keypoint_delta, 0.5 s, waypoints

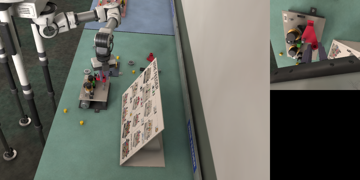R -98 898 1017, 1 100 0, 93 -1 36, 19. Base. Camera 1016, 5 69 72, 100 -7 0

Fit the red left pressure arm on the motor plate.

R500513500507500503494500498 B500500500
